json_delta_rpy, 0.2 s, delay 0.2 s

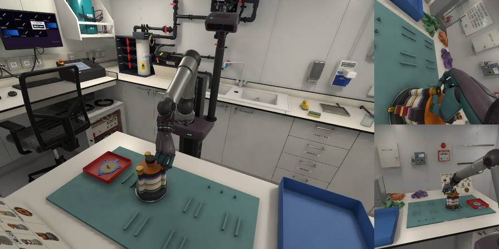R 612 168 164, 26 -22 -94, 64 77 0, 9, tips 18 30 106, 18 64 108, 7 44 68, -10 40 60, -21 40 54. Base. Camera 1087 473 661, -81 -35 -47, -43 90 6

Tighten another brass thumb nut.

{"arm": {"position": {"x": -0.9, "y": -0.4, "z": 0.0}, "rotation": {"roll": 0.1, "pitch": 0.1, "yaw": -8.1}, "grip": 0.00, "middle": {"middle_x": 0.0, "middle_y": 0.0, "middle_z": -1.8}, "ring": {"ring_x": 0.1, "ring_y": 0.9, "ring_z": -0.6}, "little": {"little_x": -0.4, "little_y": 1.0, "little_z": -1.1}}}
